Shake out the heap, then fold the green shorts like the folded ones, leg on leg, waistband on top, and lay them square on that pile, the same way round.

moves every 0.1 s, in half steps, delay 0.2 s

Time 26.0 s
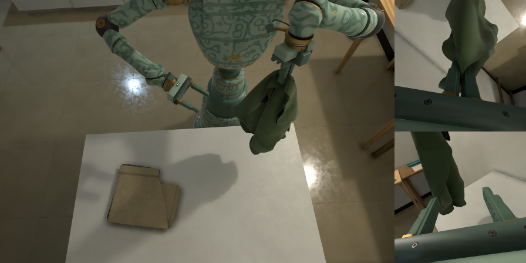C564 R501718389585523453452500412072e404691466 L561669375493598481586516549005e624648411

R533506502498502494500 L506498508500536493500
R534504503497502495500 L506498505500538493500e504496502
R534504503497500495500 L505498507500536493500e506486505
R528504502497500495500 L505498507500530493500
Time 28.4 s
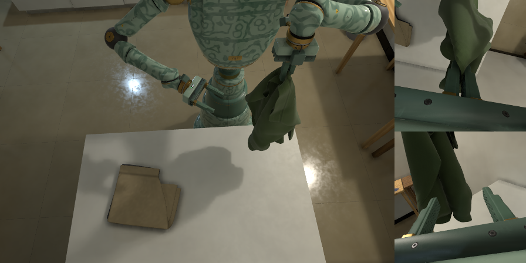C564 R514721390586514451451499413072e411701461 L563670377494598483600506500005e626646413

hold
R508494494500498500497
R516488484500494500500
R530478470502486499500
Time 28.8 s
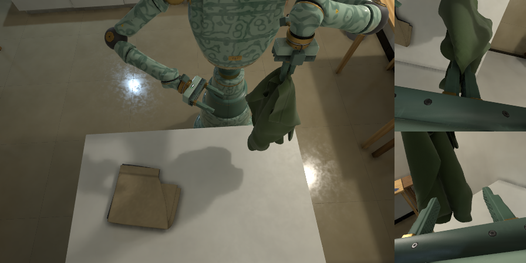C564 R514721390586514452451500413072e411701461 L563670377494598483600506500005e626646413

R541472457502482499483e530504438
R545468452500480500500e535500432
R545466452500480500492
R546466454500480500500
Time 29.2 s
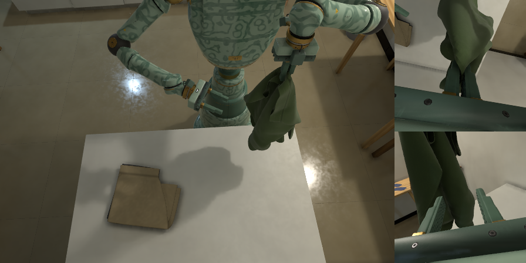C564 R521716382591514461460500408052e415701452 L563670377495598483600506500005e626646413

R542468456500482500496
R534476464500486500500
R523484477500490500500
R510492490
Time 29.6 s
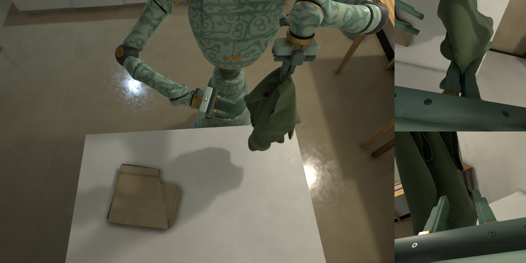C564 R531710373596513474473500404040e425702438 L563670377495598483600506500005e626645413

hold
hold
hold
hold
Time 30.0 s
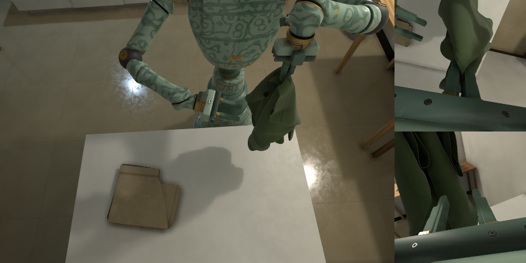C564 R533708370596513477477500403040e428702434 L563670377494598483600506500005e626645413

hold
hold
hold
hold
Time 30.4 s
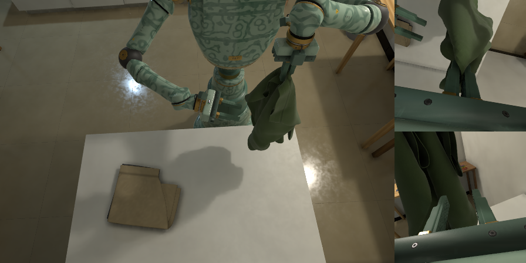C564 R533708370596513477476500403040e428702434 L563670377494598483600506500005e626645413

hold
hold
hold
hold
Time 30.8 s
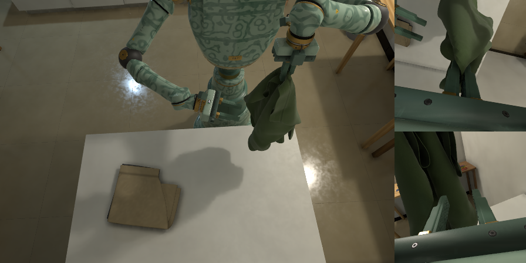C564 R533708370596513477476500403040e428702434 L563670377494598483600506500005e626645413

hold
hold
hold
hold
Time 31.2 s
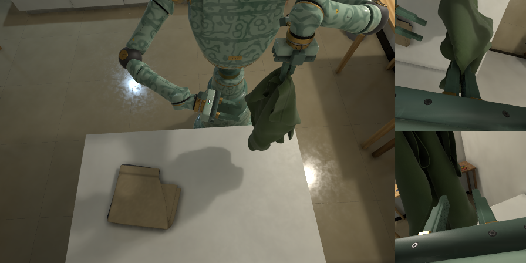C564 R533708371596513477476500403040e428702434 L563670377494598483600506500005e626645413

hold
R504496499
R512496499
R522494497500502500500
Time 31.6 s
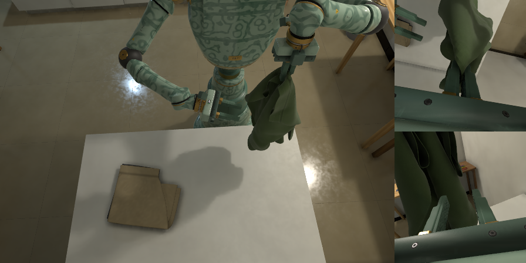C564 R533708370596513477476500403040e428702434 L563670377494598483600506500005e626645413

R531494496499502498496
R539490493499504498500
R545492491499504498500
R548492489499504498500e527490469
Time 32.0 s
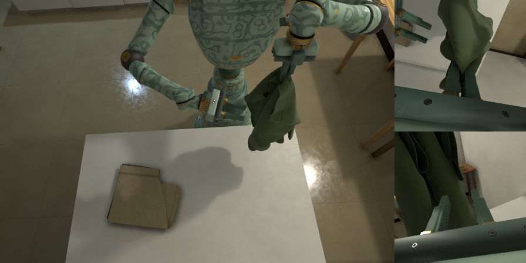C564 R538707369596513476475500403036e431702432 L563670377494598483600506500005e626645413

R548496489499504498497
R547496487499506498500
R548496489499506498500
R548498489
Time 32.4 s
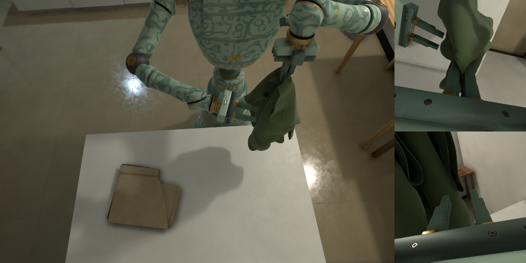C564 R546706367596512473473500404033e437701426 L563670377494598483600506500005e626646413

R547502487
R545504484
R541504482
R535504481
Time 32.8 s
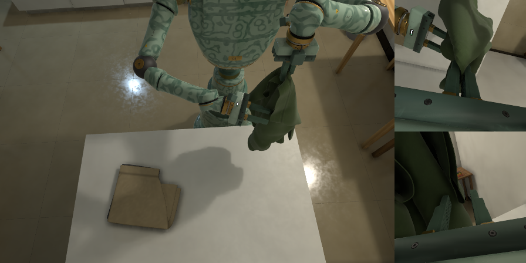C564 R558706364595511471470500404033e444700421 L563670377495598483600506500005e626646413

R528504481
R517500483
R509500489
R504500495
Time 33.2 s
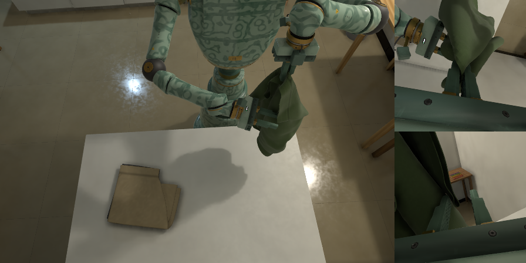C564 R565707360595511471471500404033e453701418 L563670377494598483600506500005e626646413

hold
hold
hold
hold
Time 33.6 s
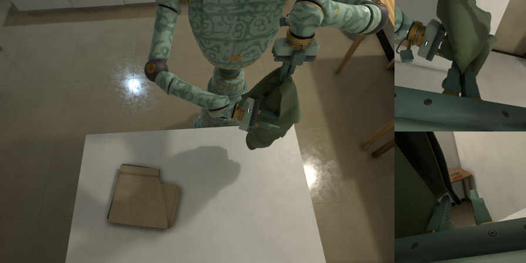C564 R566708358595511471470500404033e455702418 L563670377494598483600506500005e626646413

hold
hold
hold
hold
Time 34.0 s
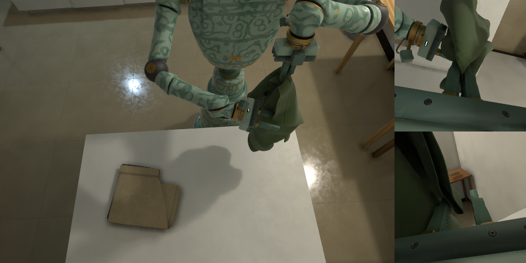C564 R566708358595511470470500405033e455702418 L563670377494598483600506500005e626646413

hold
hold
hold
hold
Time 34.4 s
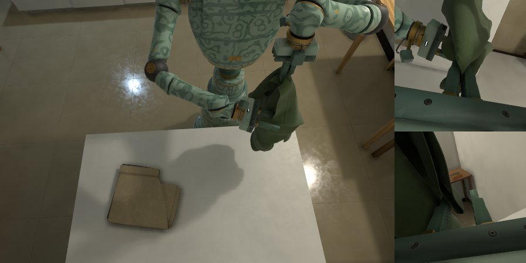C564 R566708358595511470470500405033e455702418 L563670377494598483600506500005e626646413

hold
hold
hold
hold
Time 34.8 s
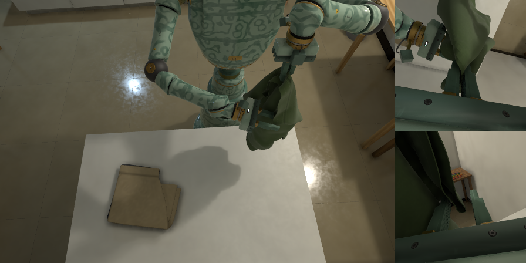C564 R566708358595511470470500405033e455702418 L563670377494598483600506500005e626646413

hold
hold
hold
hold
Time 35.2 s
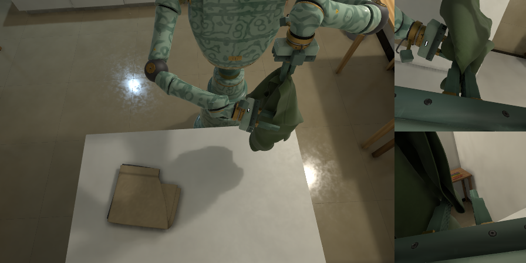C564 R566708358595511470470500405033e455702418 L563670377494598483600506500005e626646413

hold
hold
hold
hold
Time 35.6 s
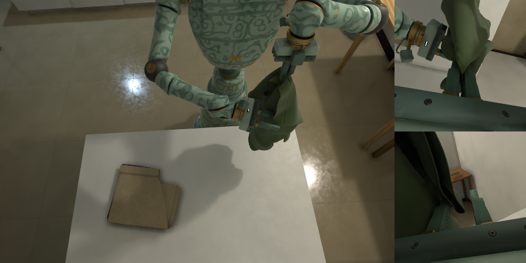C564 R566708358595511470470500405033e455702418 L563670377494598483600506500005e626646413

hold
hold
hold
hold
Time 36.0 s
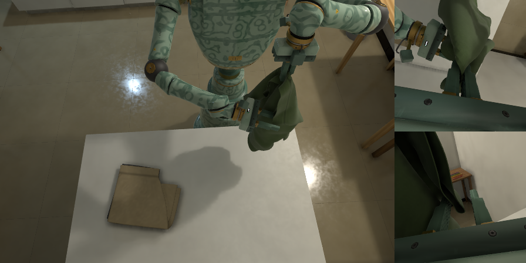C564 R566708358595511470470500405033e455702418 L563670377494598483600506500005e626646413

hold
hold
hold
hold
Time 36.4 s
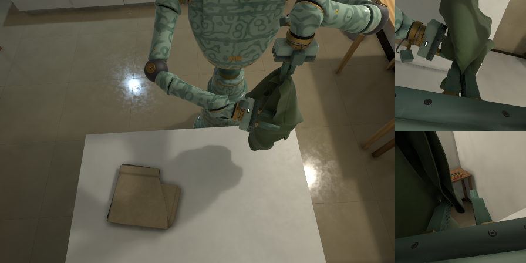C564 R566708358595511470470500405033e455702418 L563670377494598483600506500005e626646413

hold
hold
hold
hold
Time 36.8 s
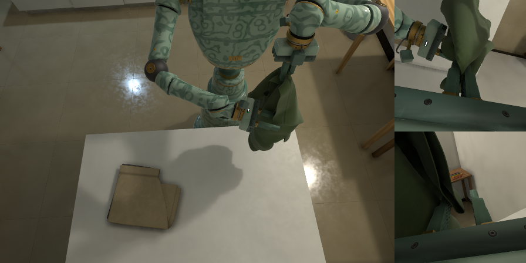C564 R566708358595511470470500405033e455702418 L563670377494598483600506500005e626646413

hold
hold
hold
hold
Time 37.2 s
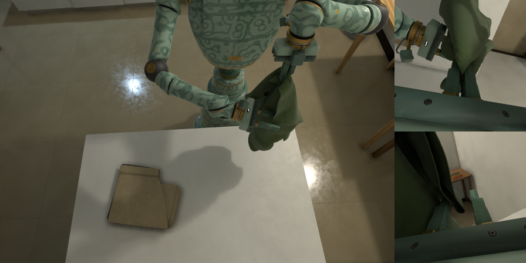C564 R566708358595511470470500405033e455702418 L563670377494598483600506500005e626646413

hold
hold
hold
hold
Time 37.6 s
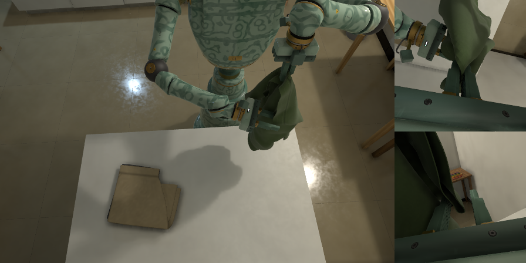C564 R566708358595511470470500405033e455702418 L563670377494598483600506500005e626646413

hold
hold
hold
hold
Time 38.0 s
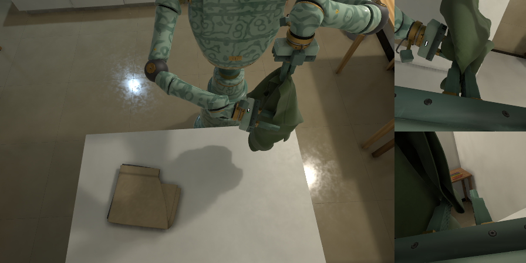C564 R566708358595511470470500405033e455702418 L563670377494598483600506500005e626646413

hold
hold
hold
R504498499500500500487
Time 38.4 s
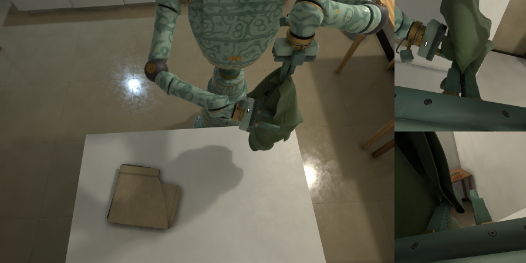C564 R566708358595511470470500405033e455702418 L563670377494598483600506500005e626646413

R509498499500500500467
hold
R503500501
hold
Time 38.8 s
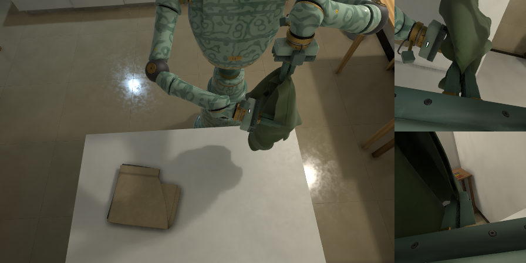C564 R567707358595511470470500405003e456702417 L563670377494598483600506500005e626646413

hold
hold
hold
hold
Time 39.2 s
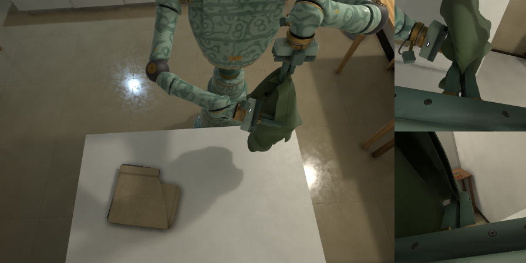C564 R567708358595511470470500405003e457702417 L563670377494598483600506500005e626646413

hold
hold
hold
hold
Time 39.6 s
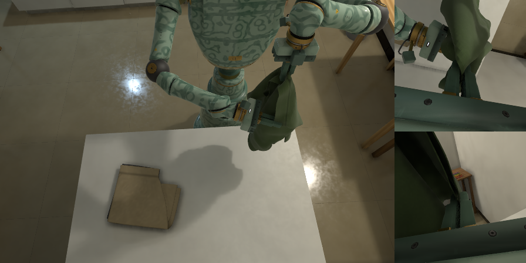C564 R567708358595511470470500405003e457702417 L563670377494598483600506500005e626646413

hold
hold
hold
hold
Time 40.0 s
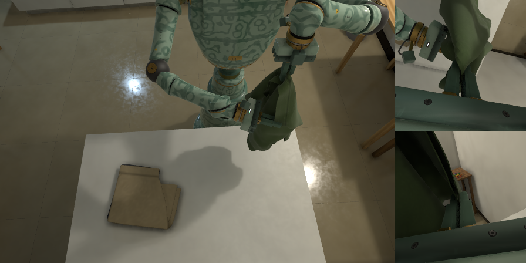C564 R567708358595511470470500405003e457702417 L563670377494598483600506500005e626646413

hold
hold
hold
hold
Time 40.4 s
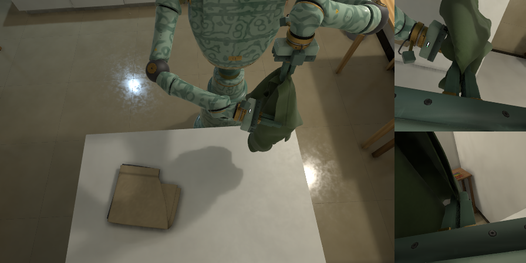C564 R567708358595511470470500405003e457702417 L563670377494598483600506500005e626646413

hold
hold
hold
hold
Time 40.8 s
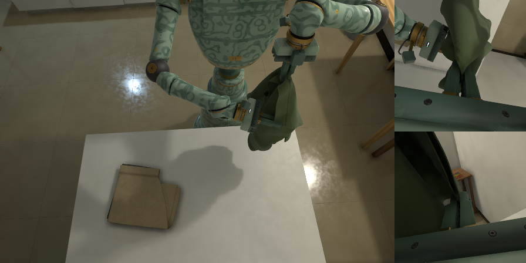C564 R567708358595511470470500405003e457702417 L563670377494598483600506500005e626646413

hold
hold
hold
hold
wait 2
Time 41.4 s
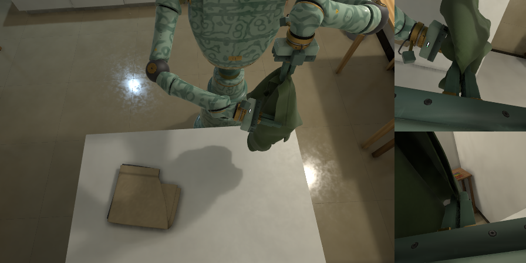C564 R567708358595511470470500405003e457702417 L563670377494598483600506500005e626646413

hold
hold
hold
hold
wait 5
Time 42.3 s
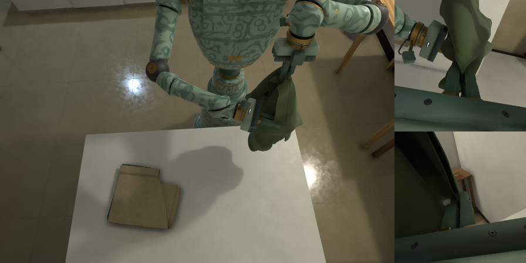C564 R567708358595511470470500405003e457702417 L563670377494598483600506500005e626646413

hold
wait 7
R492494503501500504500 L502498503
R485488503503500508500 L504502502
R473478504505498514500e462428477 L507504503
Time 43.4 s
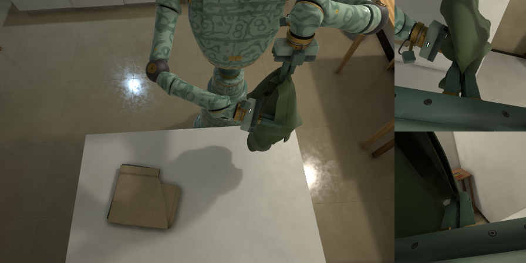C564 R567708358595511470470500405003e457702417 L563670377494598483600506500005e626646413

R461472503506496523500 L507508503
R446460506509494530500 L509512503
R437454507511494536500 L511516502
R437448507510494539500 L509518503
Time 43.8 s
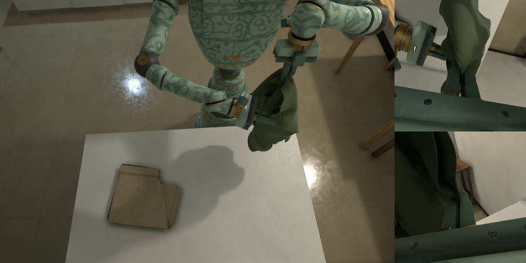C564 R560703358593524472471500404003e449688413 L564671378494598483600506500005e627647413

R441446509510494539500 L507520503
R446446510508494540500 L504520502
R451444510504494541500 L504522502
R456444511496494539500e502406510 L501524502
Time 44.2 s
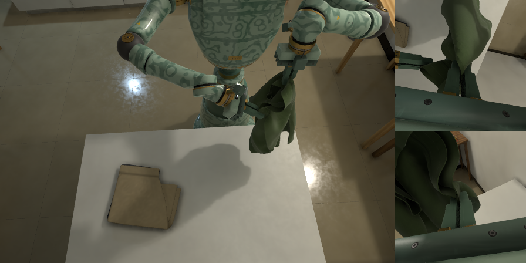C564 R547692359584549478475499403003e441664412 L566676378494598483600506500005e630650413

R459442514490494538500e505410514 L497524502
R461442517487494541500e507418517 L494526502
R460440520487492541500 L491524501
R463442523487492541500 L490530502
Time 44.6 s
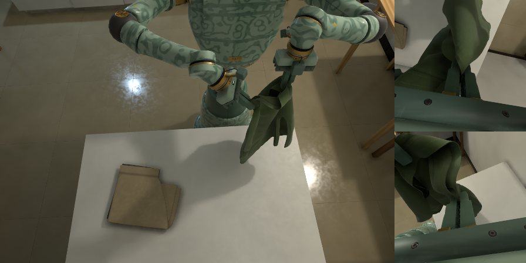C564 R537681361568570478479490403003e440646414 L566681378494598483600506500005e630654413

R465438524487494538500 L488530501
R471438528487494538500 L487532502
R473440531487494538500 L485532503
R479446526488494532500 L485528503
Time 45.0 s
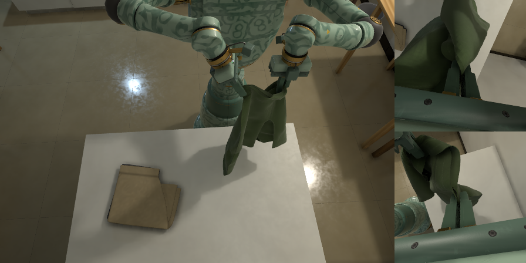C564 R529668365547584473488476404003e442631419 L564687378494598483600506500005e629659412

R483456521491496526500 L487524502
R489468515494498519500 L493518500502500499500
R492476510496498512500 L496514501
R496484505 L500510500
